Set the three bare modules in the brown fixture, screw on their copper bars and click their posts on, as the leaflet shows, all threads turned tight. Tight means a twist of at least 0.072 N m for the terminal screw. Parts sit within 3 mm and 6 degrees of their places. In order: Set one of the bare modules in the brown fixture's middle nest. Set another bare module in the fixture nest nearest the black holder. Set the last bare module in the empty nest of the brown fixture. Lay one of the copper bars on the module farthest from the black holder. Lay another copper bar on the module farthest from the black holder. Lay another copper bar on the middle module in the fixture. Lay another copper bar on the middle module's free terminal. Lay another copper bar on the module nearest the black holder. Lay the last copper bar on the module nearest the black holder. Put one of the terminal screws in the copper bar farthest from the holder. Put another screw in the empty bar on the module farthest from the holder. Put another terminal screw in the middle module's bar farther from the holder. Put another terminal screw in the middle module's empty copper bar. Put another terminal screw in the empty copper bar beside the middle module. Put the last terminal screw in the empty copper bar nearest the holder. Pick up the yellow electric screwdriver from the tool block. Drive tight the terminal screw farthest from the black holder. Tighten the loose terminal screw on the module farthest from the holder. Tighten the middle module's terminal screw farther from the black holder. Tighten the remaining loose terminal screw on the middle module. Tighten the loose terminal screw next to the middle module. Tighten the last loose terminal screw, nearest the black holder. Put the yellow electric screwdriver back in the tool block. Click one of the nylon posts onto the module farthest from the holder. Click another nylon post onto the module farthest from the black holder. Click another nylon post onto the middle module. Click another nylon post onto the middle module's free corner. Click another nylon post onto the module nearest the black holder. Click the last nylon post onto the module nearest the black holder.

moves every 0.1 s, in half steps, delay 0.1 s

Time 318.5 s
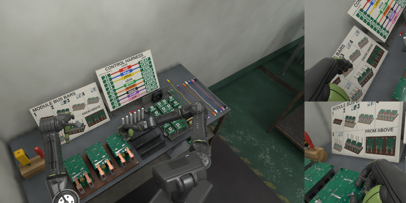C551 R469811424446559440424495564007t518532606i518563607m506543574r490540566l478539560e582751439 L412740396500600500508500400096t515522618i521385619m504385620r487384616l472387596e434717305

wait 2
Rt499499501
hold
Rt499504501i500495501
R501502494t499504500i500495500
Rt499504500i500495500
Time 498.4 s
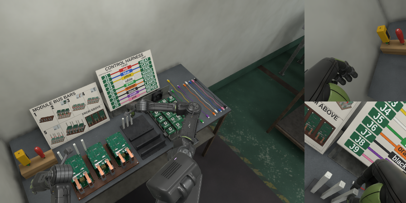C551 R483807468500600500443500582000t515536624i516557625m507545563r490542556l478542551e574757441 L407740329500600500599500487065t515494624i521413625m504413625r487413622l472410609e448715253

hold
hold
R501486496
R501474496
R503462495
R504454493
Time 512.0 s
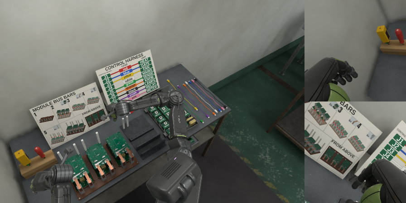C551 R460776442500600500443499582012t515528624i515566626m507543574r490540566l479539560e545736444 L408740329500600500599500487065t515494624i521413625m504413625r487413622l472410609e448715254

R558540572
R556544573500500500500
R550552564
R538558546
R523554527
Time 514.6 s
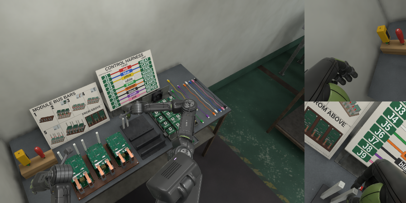C551 R476807464500600500442500582000t515536625i516559626m507544574r490540566l479539559e568752443 L407740329500600500599500487065t515494624i521413625m504413625r487413622l472410609e448715253

Rt501511496i502489496m500500497r500500497l500500497
Rt501512496i502488496
Rt501513496m500500497r500500497
Rm500500497r500500497l501501498
Rm500500497l501501498
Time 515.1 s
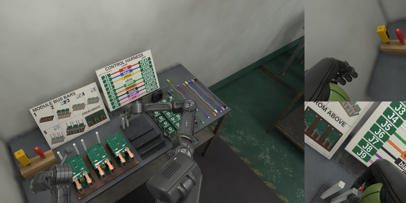C551 R476807464500600500442500582000t515537624i516558625m507544571r490540562l479539556e568752443 L407740329500600500599500487065t515494624i521413625m504413625r487413622l472410609e448715253

Rm500500497r500500497l501501498
Rm500500497r500501497l500500498
hold
Rm500500497r500501497l500500498
hold
Rm500500497r500501498l500501498
hold
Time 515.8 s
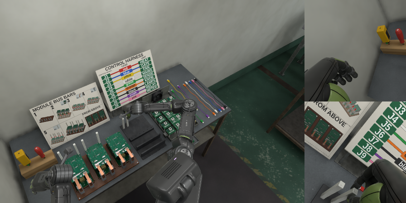C551 R476807464500600500442500582000t515537624i516558625m507544565r490541557l478541552e568752443 L407740329500600500599500487065t515494624i521413625m504413625r487413622l472410609e448715253

hold
R501486498m500501499r500502499
R501472496
R501460496
R502454491
R505440478
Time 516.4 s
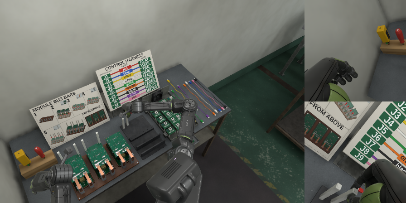C551 R476802463500600500442500582000t515537624i516558625m507545563r490543556l478541551e568752443 L407740329500600500599500487065t515494624i521413625m504413625r487413622l472410609e448715253

R508428463
R504422448500502500500
R494418433
R479426423
R464440418e440450506
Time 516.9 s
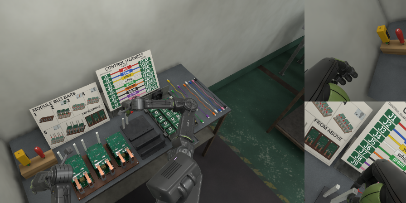C551 R476782451499600500443500582000t515537624i516558625m507545563r490543556l478541551e563748444 L408740329500600500599500487065t515494624i521413625m504413625r487413622l472410609e448715253

R442462421e423436504
R428478429
R419492429
R420496433
R431498442
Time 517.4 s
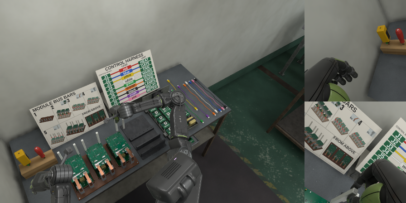C551 R461775433500600500443500583000t515537624i516558625m507545563r490543556l478541551e545735444 L407740329500600500599500487065t515494624i521413625m504413625r487413622l472410609e448715254

R446500455
R463504468e456482486
R478508478e471486489
R491506490
hold
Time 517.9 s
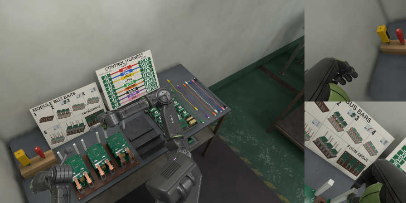C551 R447777422500600500443500582000t515537624i516558625m507545563r490543556l478541551e528728440 L407740329500600500599500487065t515494624i521413625m504413625r487413622l472410609e448715254

hold
hold
R502500500
R500506502
R501510504
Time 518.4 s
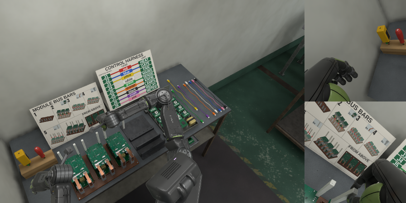C551 R447778423500600500443500582000t515537624i516558625m507545563r490543556l478541551e529728440 L407740329500600500599500487065t515494624i521413625m504413625r487413622l472410609e448715254

R501510504t503512496
R501508504
R501508504
R502508501
R502508500
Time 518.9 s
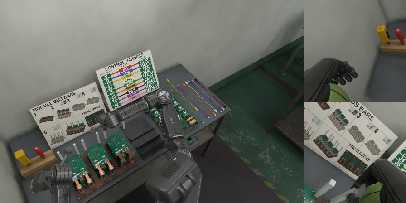C551 R446781424500600500443500582000t516537624i516558625m507545563r490543556l478541551e529730440 L407740329500600500599500487065t515494624i521413625m504413625r487413622l472410609e448715254

R501506498
R501504496
R501502496
hold
hold
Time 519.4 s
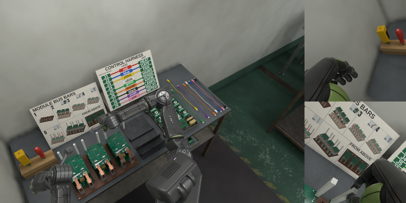C551 R446783424500600500443500582000t516537624i516558625m507545563r490543556l478541551e529731441 L407740329500600500599500487065t515494624i521413625m504413625r487413622l472410609e448715254

hold
R503496495502500501500
R505496495503498503500
R507498494503498503500t501512496
R507498494503498503500
R505498495503498503500
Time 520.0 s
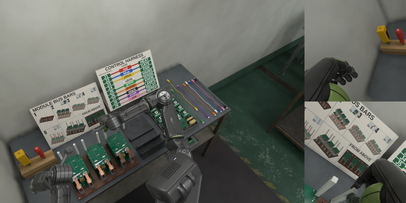C551 R447783424498600502442497582000t516537624i516558625m507545563r490543556l478541551e530731441 L407740329500600500599500487065t515494624i521413625m504413625r487413622l472410609e448715254

R505498497503498503500
hold
Rt501509497i502491497
Rt500503499i500497499
Rt500499500i500501500
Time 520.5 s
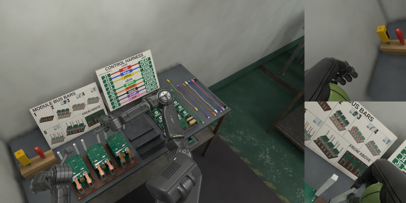C551 R448783424496600503442495581000t516537624i516558625m507545563r490543556l478541551e531732441 L407740329500600500599500487065t515494624i521413625m504413625r487413622l472410609e448715254

Rt500497500i499503500
Rt500495500i499505500
Rt500492500i499507500m500498503r500498504l500500503
Rt500494500i500505500m500497505l500499503
Ri500502500m499500506r500498507l501498506
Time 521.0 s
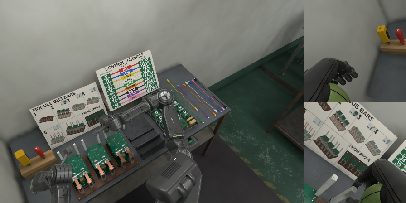C551 R448783424496600503442495581009t515530624i515565625m507544564r490542557l478541552e531732441 L407740329500600500599500487065t515494624i521413625m504413625r487413622l472410609e448715254

Rm499500504r500499504l501499503
Rm500500503l500500503
Rm500500502r500500502l500500502
Rm500500502
Rm500500502r500500502
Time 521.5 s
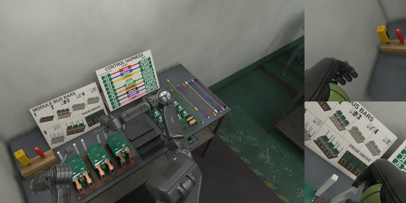C551 R448783424496600503442495581011t515528624i515566625m506543570r490541563l478540558e531732441 L407740329500600500599500487065t515494624i521413625m504413625r487413622l472410609e448715254

Rm500500502r500500502l500500501
Rm500500502
Rm500500502
R501496498r500499501
R501484498m500501502l501499501
R503470495
R507462488
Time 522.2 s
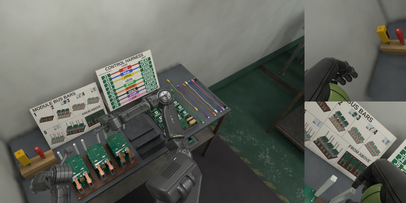C551 R448780423496600503442495581012t515528624i515566625m507543574r490540566l479539560e531731441 L407740329500600500599500487065t515494624i521413625m504413625r487413622l472410609e448715254

R510462481
R512482481
R510502483
R508514490
R503516495
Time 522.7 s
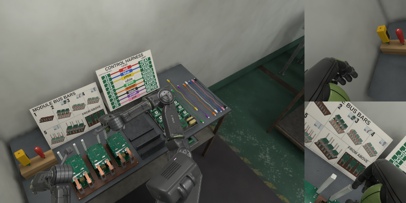C551 R450777420496600503442495581012t515528624i515566625m507544574r490540566l479539560e531729441 L407740329500600500599500487065t515494624i521413625m504413625r487413622l472410609e448715254

R501514498
R503518497
Ri499502501
R502516500i499504501
hold
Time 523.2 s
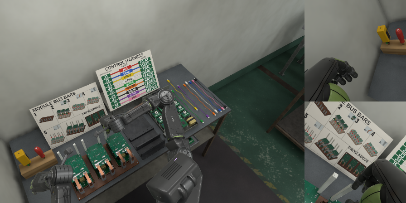C551 R450778420494600504442494581011t515528624i515564625m507544574r490540566l479539560e531730441 L408740329500600500599500487065t515494624i521413625m504413625r487413622l472410609e448715254

Ri500503501
hold
R503518497i499504502
hold
R504520499i499505502
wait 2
